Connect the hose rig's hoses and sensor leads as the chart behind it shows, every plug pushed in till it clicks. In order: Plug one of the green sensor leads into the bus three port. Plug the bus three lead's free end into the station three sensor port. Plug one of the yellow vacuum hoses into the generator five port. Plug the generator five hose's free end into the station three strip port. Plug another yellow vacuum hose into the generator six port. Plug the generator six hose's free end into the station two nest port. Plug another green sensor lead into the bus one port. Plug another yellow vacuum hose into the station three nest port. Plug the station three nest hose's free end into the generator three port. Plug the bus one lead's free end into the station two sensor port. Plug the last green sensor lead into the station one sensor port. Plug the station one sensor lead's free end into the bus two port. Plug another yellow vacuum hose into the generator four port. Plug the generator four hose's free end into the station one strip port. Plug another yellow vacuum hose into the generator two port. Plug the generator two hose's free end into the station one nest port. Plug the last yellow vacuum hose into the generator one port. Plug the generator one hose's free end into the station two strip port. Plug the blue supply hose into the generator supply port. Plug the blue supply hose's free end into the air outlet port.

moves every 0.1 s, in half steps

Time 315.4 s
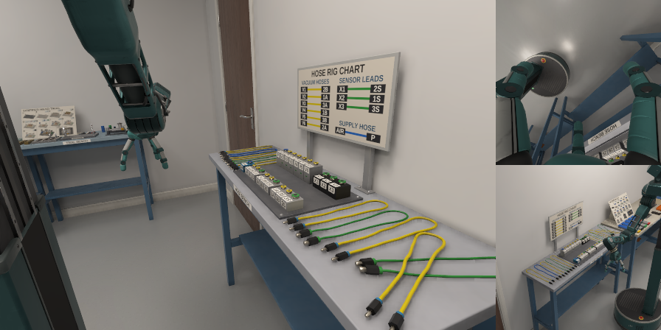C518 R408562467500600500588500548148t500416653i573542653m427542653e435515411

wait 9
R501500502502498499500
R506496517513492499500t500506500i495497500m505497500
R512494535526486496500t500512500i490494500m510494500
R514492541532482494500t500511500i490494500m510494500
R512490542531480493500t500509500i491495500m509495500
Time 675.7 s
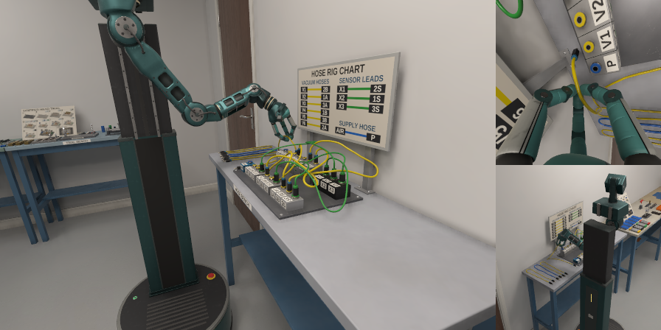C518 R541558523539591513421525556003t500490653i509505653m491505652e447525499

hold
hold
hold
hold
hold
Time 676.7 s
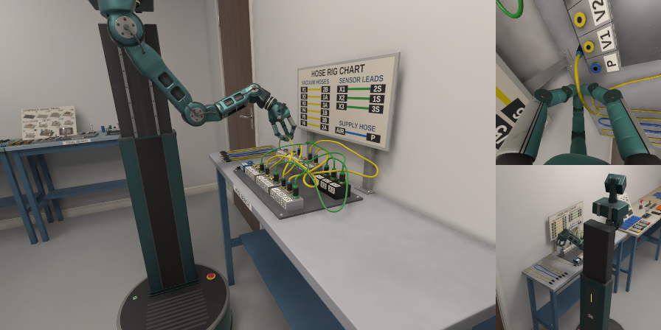C518 R541558523539591513421525556003t500490653i509505653m492505652e447525499

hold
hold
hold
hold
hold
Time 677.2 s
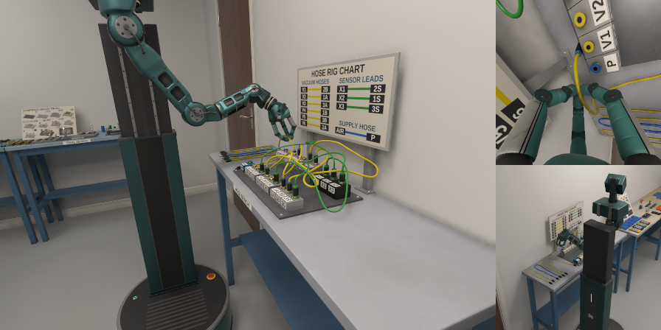C518 R541558523539591513421525556003t500490653i509505653m492505652e447525499

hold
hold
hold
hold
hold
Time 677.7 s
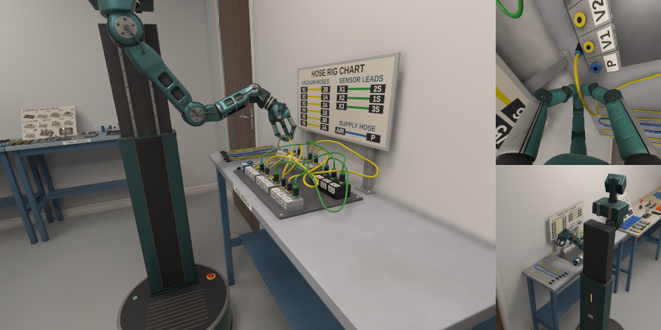C518 R541558523539591513421525556003t500490653i509505653m492505652e447525499

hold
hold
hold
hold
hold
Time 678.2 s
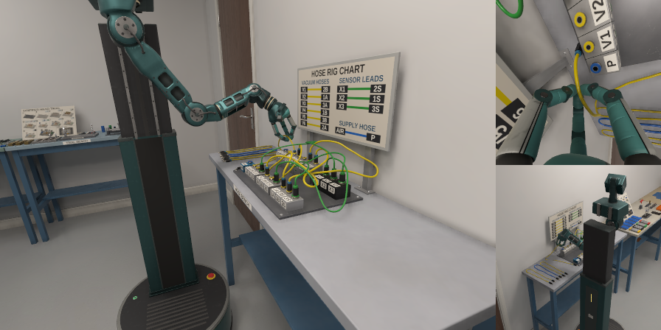C518 R541558523539591513421525556003t500490653i509505653m492505652e447525499

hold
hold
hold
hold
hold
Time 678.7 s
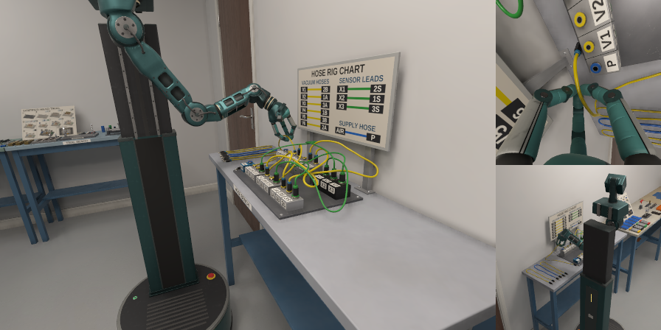C518 R541558523539591513421525556003t500490653i509505653m492505652e447525499

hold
R499498503
R494494513
R490488525
R482482539
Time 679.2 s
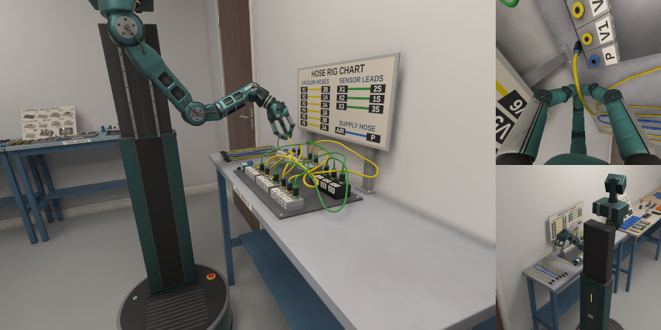C518 R540556527539591513421525556003t500490653i509505653m492505652e446524500

R477478547
R470480547503504501500
R463484539508508502500
R460490530512514504500
R459494521513518506500
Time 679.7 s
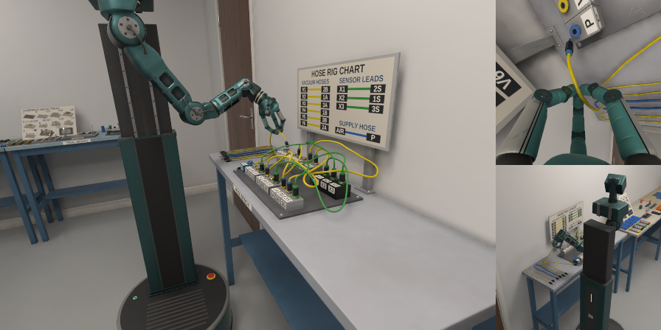C518 R531552537538591516426520564003t500490653i509505653m492505652e444524505

R459496514513520506500
R459498509515520505500
R462500507515520505500
R464502506515520505500
R464502503515520505500
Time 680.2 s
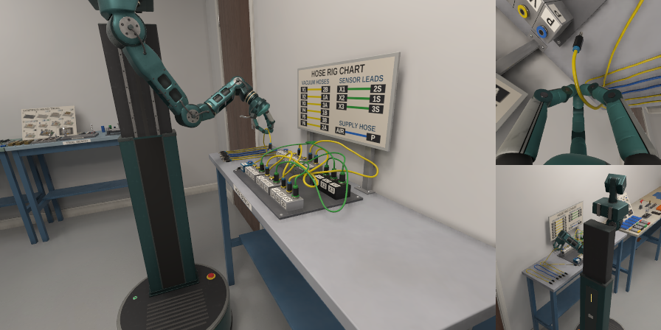C518 R521551540538590521439508579003t500490653i509505653m492505652e439527506

R463506502513520506500
R465506501514520508500
R465504501516520507500
R464506499515520505500
R466508498515520505500
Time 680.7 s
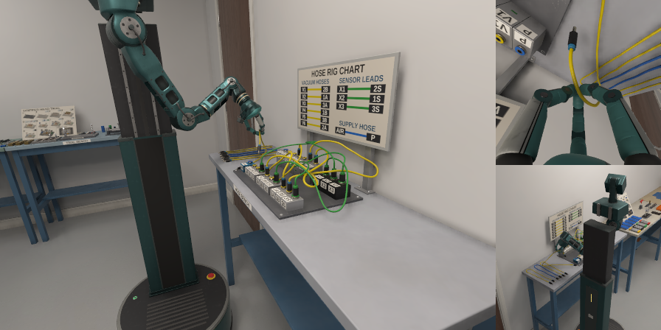C518 R511553540539588526454494589003t500490653i509505653m492505652e434529504

R465510496515520505500
R461510494515518505500
R457512491515518505500
R454516491515518502500
R450530491513514501500
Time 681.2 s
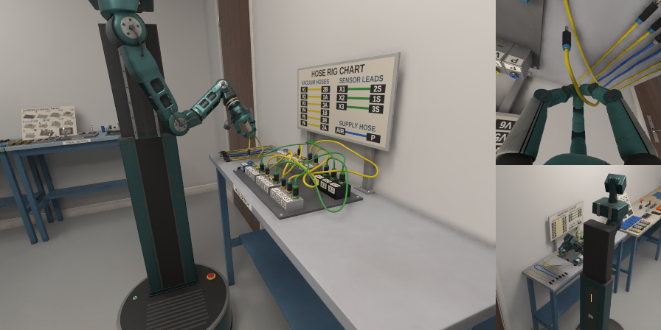C518 R501556539541586531469481593003t500490653i509505653m492505652e427533499

R451546493509512504500
R476564503505508504500
R507578515500504504500
R529578524
R541568528
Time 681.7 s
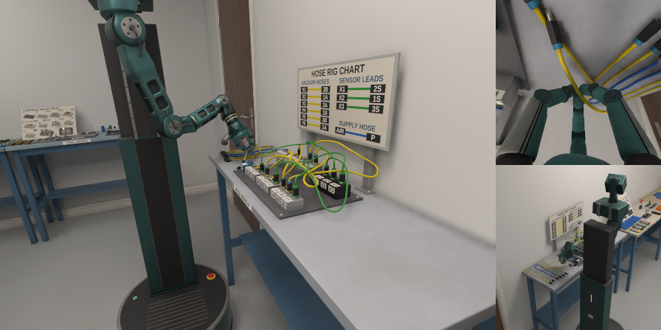C518 R499575541540586532476476594003t500490653i509505653m492505652e422535496

R541554528
R538540526
R530528521
R521518515
R511508507
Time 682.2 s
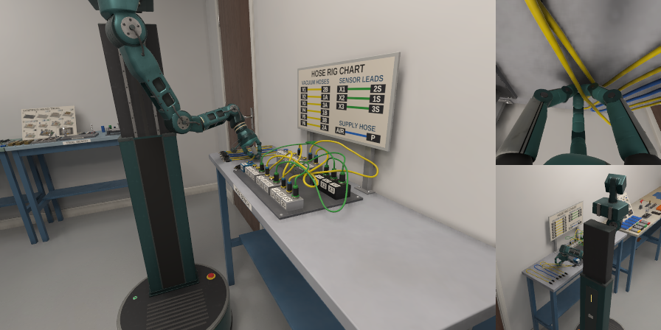C518 R507584547540586532476476594003t500490653i509505653m492505652e429532502

R504502502
hold
hold
R512496500501502502500
R528494499502504503500
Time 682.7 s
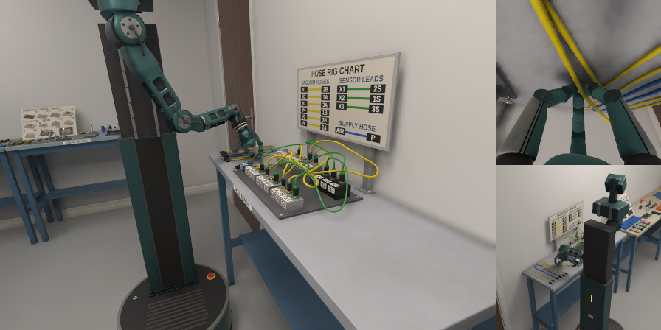C518 R509583547540586532477476594003t500490653i509505653m492505652e430531503

R544490499502506503500
R554490499503508505500
R564494500504510507500
R569500497505512508500
R563504499504512507500
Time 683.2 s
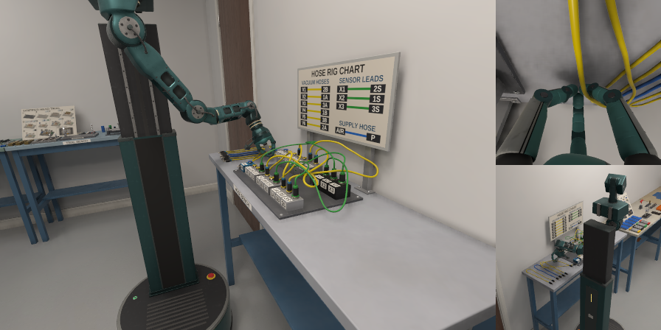C518 R523582547538587532485472595003t500490653i509505653m492505652e444523508

R554506499503510505500
R542508500502506503500
R531506500502504503500
R516502499
hold
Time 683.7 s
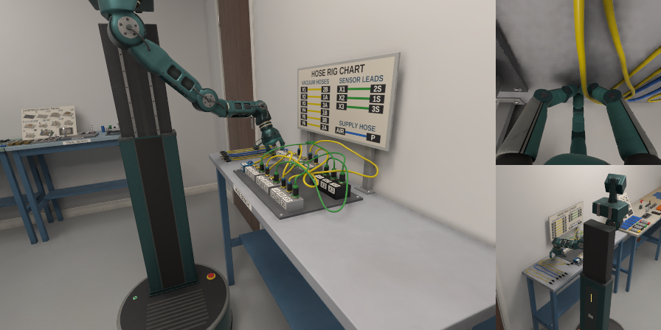C518 R533584547537587532492469595003t500490653i509505653m492505652e456513512

hold
hold
hold
hold
hold
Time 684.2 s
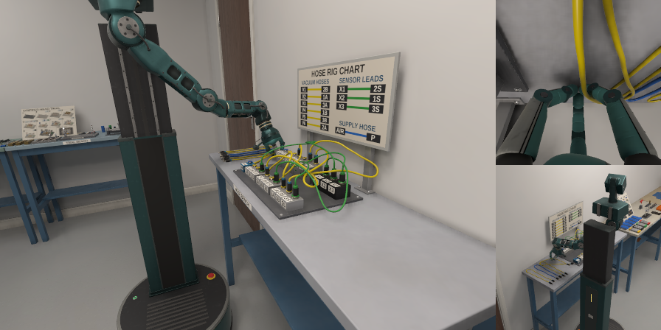C518 R533584547537587532492469595003t500490653i509505653m492505652e456513512

R500502500t500495500i504502500m496503500
R499502498t500489500i509505500m491505500
R494490494t500485500i513507500m487508500
R489476490t500479500i515509500m484509500
R483464487t500484500i513507500m487508500
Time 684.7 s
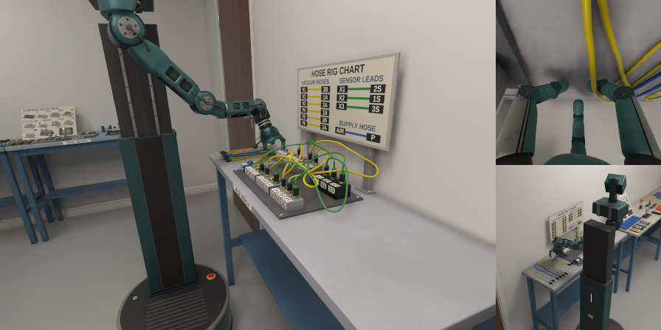C518 R532581546537587532492469595039t500470652i523513653m477513652e454515510

R476454484t500492500
R465446482t500499500
R456440483
R453442485
R455448488
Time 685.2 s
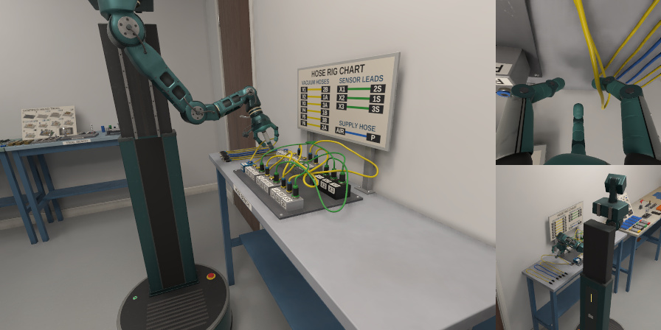C518 R521566541537587532492469595050t500466652i529517653m471517652e445524506

R460458489
R469466491
R482480494
hold
R500500500
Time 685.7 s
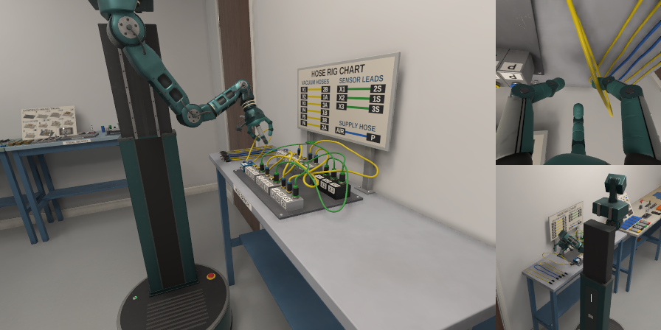C518 R516560540537587532492469595050t500466652i529517653m471517652e441526504

hold
hold
hold
hold
hold
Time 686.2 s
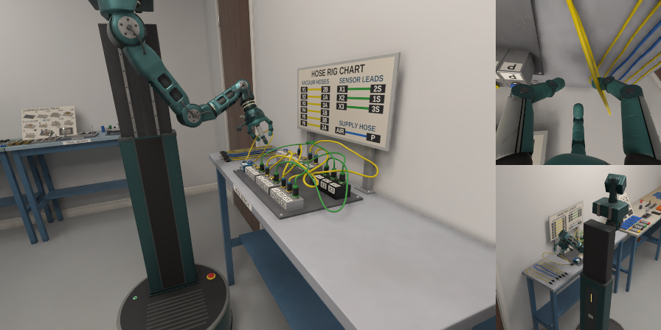C518 R516560540537587532492469595050t500466652i529517653m471517652e441526504

hold
hold
hold
hold
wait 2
Rt500504500i496498500m503498500
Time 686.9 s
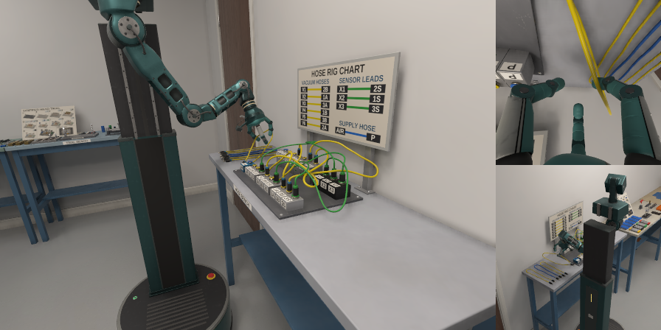C518 R516560540537587532492469595050t500466652i529517653m471517652e441526504

Rt500505500i495497500m504498500
Rt500505500m504498500
Rt500505500i495497500m504498500
Rt500505500i495497500m504498500
Rt500505500i495497500m504498500
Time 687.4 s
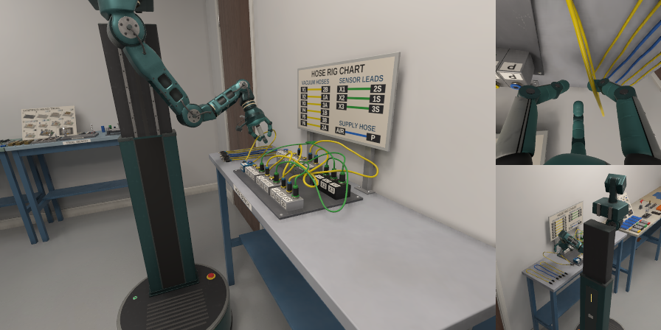C518 R516560540537587532492469595034t500475652i522512653m477513652e441526504

Rt500505500i495497500m504498500
Rt500505500i495497500m504498500
Rt500505500i495497500m504498500
Rt500505500i495497500m504498500
Rt500505500i495497499m504498500
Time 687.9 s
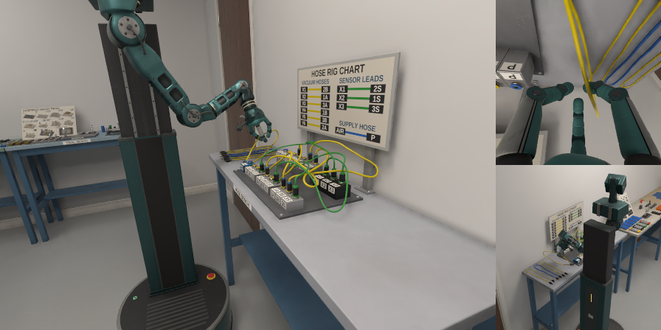C518 R516560540537587532492469595019t500483652i515508653m483510652e441526504

Rt500505500i495497499m504498500
Rt500505500i495497500m504498500
Rt500505500m504498500
Rm504498500
Rm504498500
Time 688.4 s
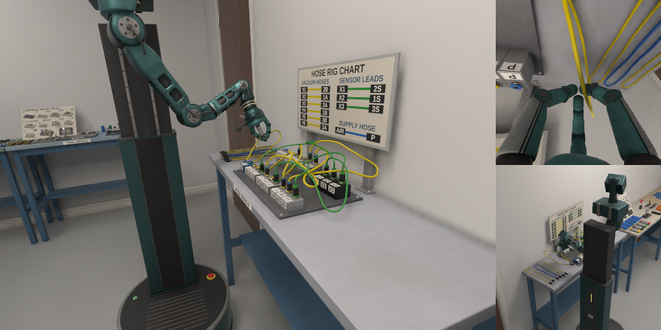C518 R516560540537587532492469595007t500490652i509505653m488507653e441526504

Rt500501499i497498498m502499499
Rt500500501i499500500m503498500
R497496499499498498500t500499500
R492486495499494494500
R489474493497488492500
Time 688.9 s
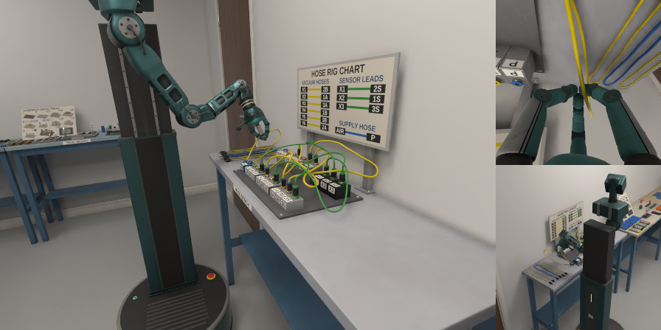C518 R515558539538587532488470595003t500490652i509505653m491505653e440527504

R486466490495484489500
R486462490494482490500t500501500
R486462490492480491500
R489460493490480492500
R491458494489480490500
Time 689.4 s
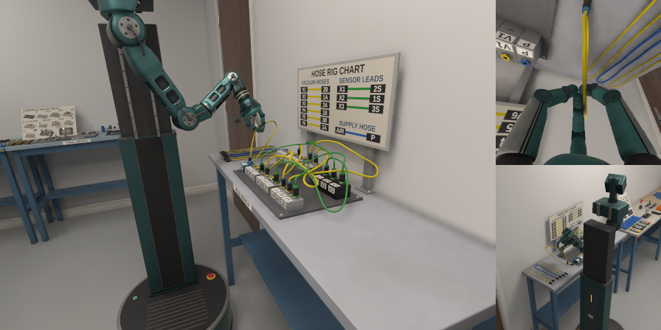C518 R512548537540586533469479593003t500490652i509505653m492505653e437529502

R494458494490480492500
R496458493490482492500
R499458494491484494500
R500462496494490501500
R501472497496496505500
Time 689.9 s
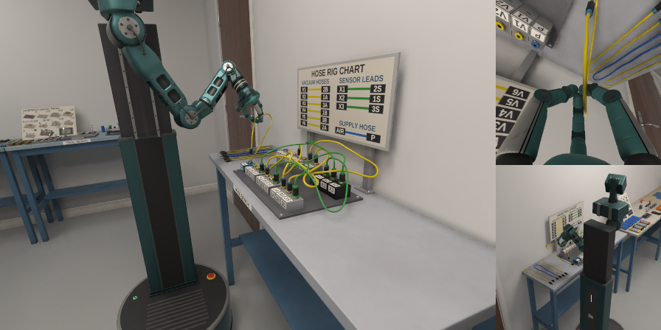C518 R511537535538587532456487589003t500491652i509505653m492505653e438528504

R502488499498500504500
hold
R500500500
hold
hold
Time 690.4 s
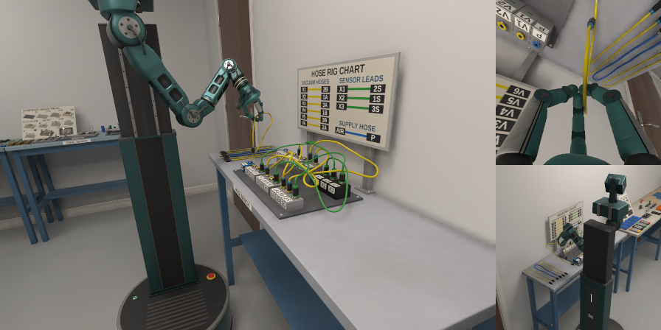C518 R511536535538587531457487589003t500491652i509505653m492505653e440526505

hold
hold
hold
hold
hold
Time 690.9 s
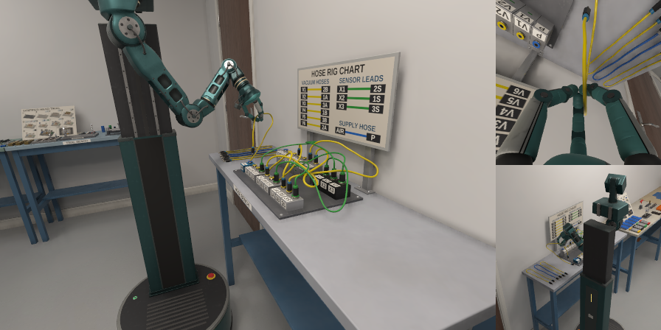C518 R511536535538587531457487589003t500491652i509505653m492505653e440526505

hold
hold
hold
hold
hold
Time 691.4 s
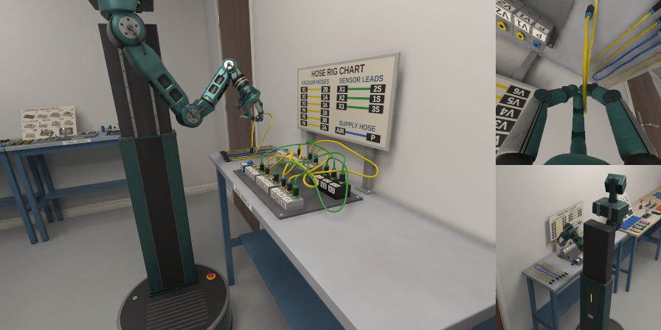C518 R511536535538587531457487589003t500491652i509505653m492505653e440526505

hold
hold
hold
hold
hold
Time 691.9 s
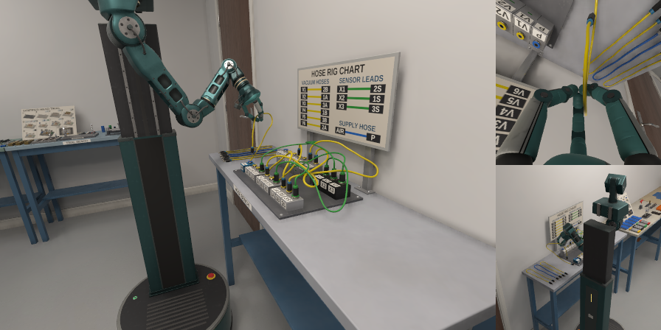C518 R511536535538587531457487589003t500491652i509505653m492505653e440526505

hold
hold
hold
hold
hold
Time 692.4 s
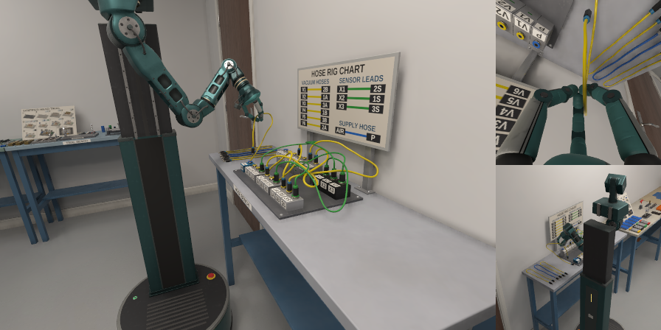C518 R511536535538587531457487589003t500491652i509505653m492505653e440526505

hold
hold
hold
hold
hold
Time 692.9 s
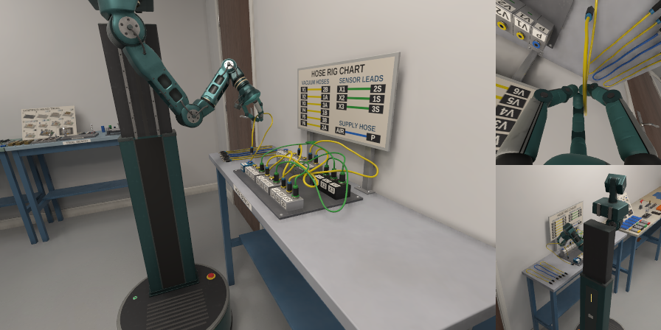C518 R511536535538587531457487589003t500491652i509505653m492505653e440526505

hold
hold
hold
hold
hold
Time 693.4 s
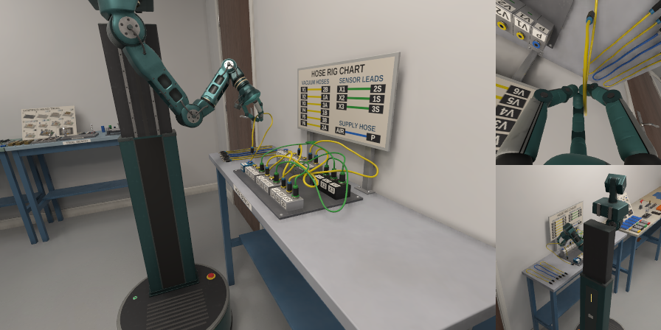C518 R511536535538587531457487589003t500491652i509505653m492505653e440526505

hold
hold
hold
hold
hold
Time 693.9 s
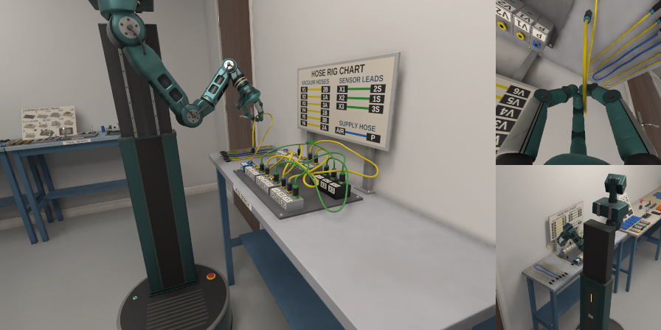C518 R511536535538587531457487589003t500491652i509505653m492505653e440526505

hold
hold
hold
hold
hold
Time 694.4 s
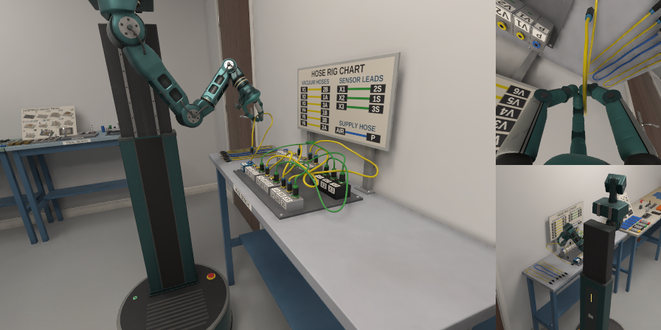C518 R511536535538587531457487589003t500491652i509505653m492505653e440526505

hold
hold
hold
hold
R494500501502494496500
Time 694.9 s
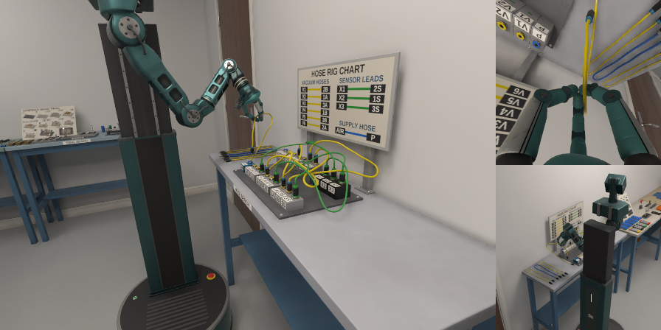C518 R511536535538587532456487589003t500491652i509505653m492505653e440526505

R485500502505488492500
R476500503507484493500
R470500505508480495500
R464502506507478496500
R457502510507480496500
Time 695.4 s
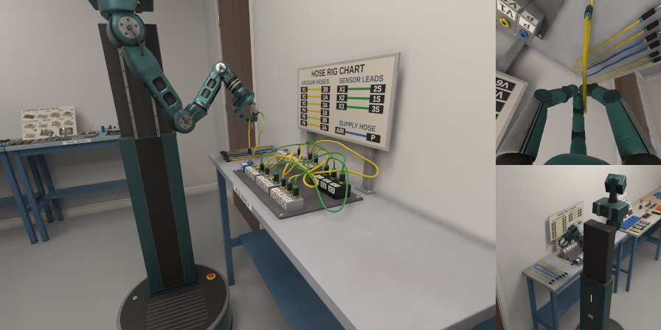C518 R503537537536583543441484579003t500491652i509505653m492505653e433531500

R447502514501484494500
R442502517493488493500
R444502516487494491500
R452500514486500492500
R467500511486504497500
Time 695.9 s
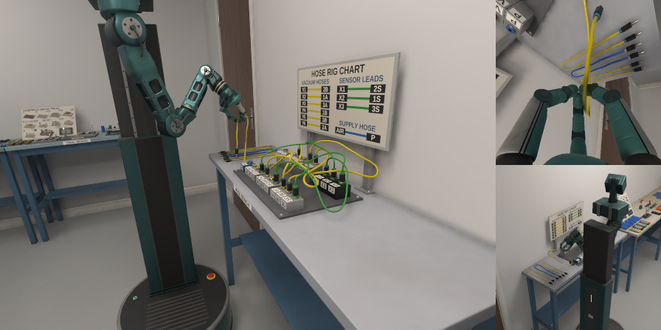C518 R490537541539584539436495576003t500491652i509505653m492505653e423534499

R478504509489508502500
R489514505493506504500
R499526503
R507540503
R511550503
